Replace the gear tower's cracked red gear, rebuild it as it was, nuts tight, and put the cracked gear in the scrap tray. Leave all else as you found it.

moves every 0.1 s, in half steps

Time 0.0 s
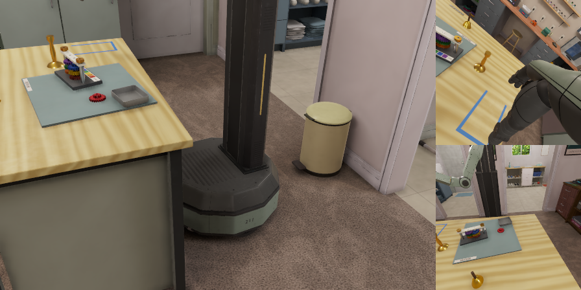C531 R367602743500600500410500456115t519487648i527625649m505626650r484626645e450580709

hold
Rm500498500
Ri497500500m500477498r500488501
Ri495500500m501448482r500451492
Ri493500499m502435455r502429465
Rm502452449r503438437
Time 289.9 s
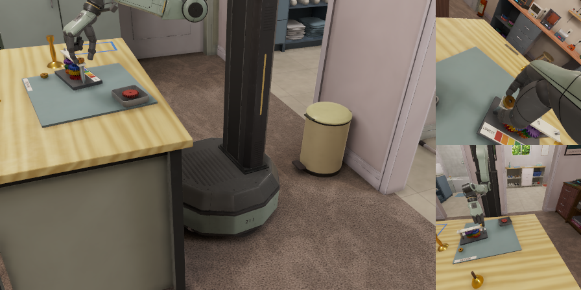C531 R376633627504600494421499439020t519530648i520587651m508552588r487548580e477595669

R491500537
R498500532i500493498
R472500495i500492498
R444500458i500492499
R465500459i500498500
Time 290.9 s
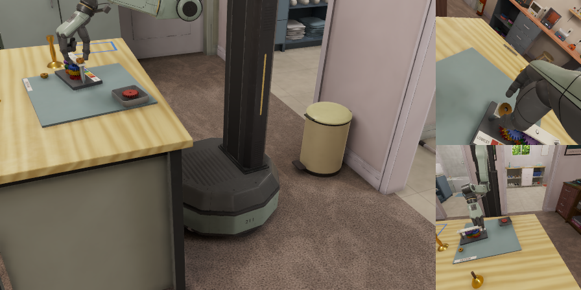C531 R372633623504600495421500439028t514520649i520582650m508552589r487548580e472594667

R527500499t511514499
R545500540t505512498
R527500543t499502500
R495498522t496497500
R480502518t494496501
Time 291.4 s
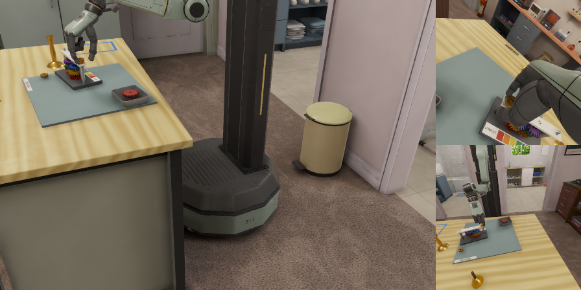C531 R377633626503600494421499439017t523533648i521586651m508552590r487548580e478595669

R478502528i499495499
R489500538
R501498535i500493499
R492500508i500493499
R476500479i500493499
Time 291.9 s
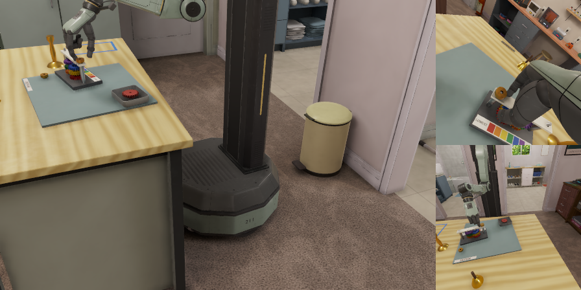C531 R374633633504600494420499440018t519530649i520583650m508552590r487548580e476595669

R487502464i500495499
R508500467i500499500
R516500482i499502500
hold
Ri499503500
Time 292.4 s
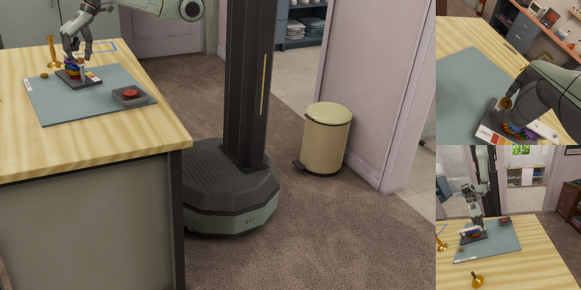C531 R374633627504600495420500440017t519530649i520581650m508552590r487548580e475595668

Ri500502500
hold
hold
Rt500505499i500498500
Rt500507499i500497500
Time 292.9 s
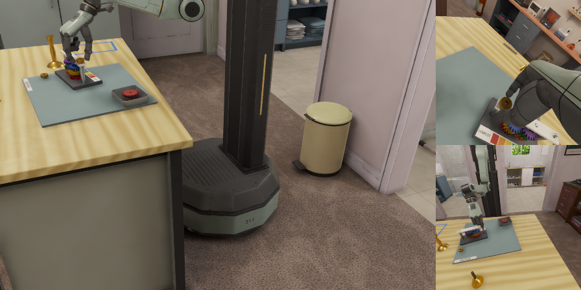C531 R374633627504600495420500440017t519531649i520582650m508552590r487548580e475595668

Rt500506500
Rt500499500i500497500
Rt500499500i500496501
Ri500496500
Rt501506499i500498499
R500500500t501513497i501492497m500500497r500501497
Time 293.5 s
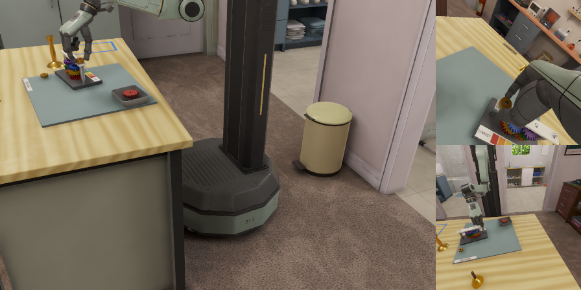C531 R373633627504600495420500440014t519532649i520578650m508552590r487548580e475595668

Rt502520495i502486496m500499496r500500496
Rt502519495i503485496
Rt502519495m500500496r500500497
Ri502485496m500500496r500500497
Rm500500496r500500497
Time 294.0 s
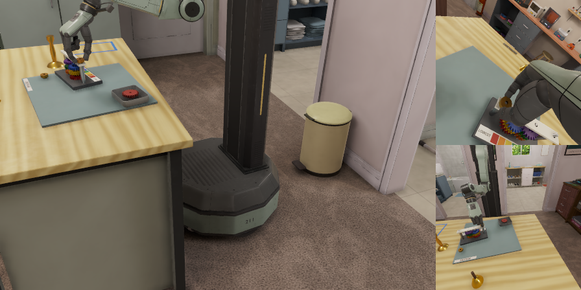C531 R374633627504600495420500440011t519535649i521578650m508552585r487548575e475595668

Rm500500496r500501497
Rm500500496r500501497
R500498500500508500500
R500498500500520500500m500500497r500501497
R500500498500530500500
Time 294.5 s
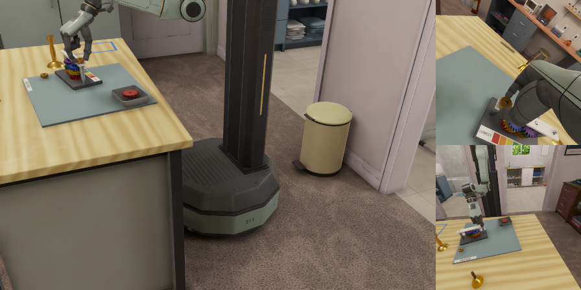C531 R374633627504600494416500445011t518535649i521578650m508552579r487549570e476595668

R500500500500534500500m500501498r500501498
R498498500500534500500t505518495i502485495r500501498
R498500500500532500500
R498500500500524500500m500502499r500501499
R500498500500512500500
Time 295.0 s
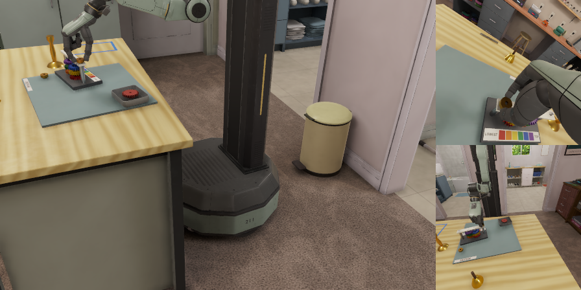C531 R374633627502600493404500472011t516534649i521577649m508553577r487551567e480596668

hold
Rt507519495i502486496
hold
Rt504510498i501493498
Rt499500500i500499500
Rt500499500i500501500
Rt500499500
R500490500i500501500
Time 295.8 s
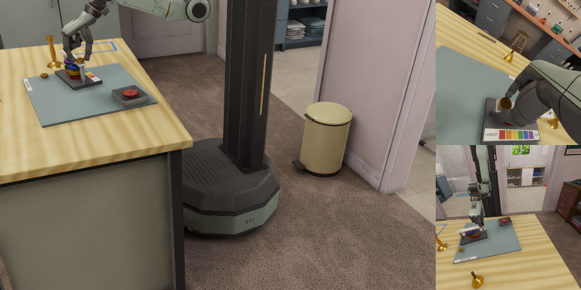C531 R374633627502600493404500473015t516532649i521579650m508554576r487551567e480596668

R500478500t501499500
R491472504500506500500t501495500i499505500m500500501r500500501
R472476513500518500500t502494500m500499506r500498506
R453486520500526500500t502496500m500500507r500497508
R438498526502532500500t502499500m500500507r500497508
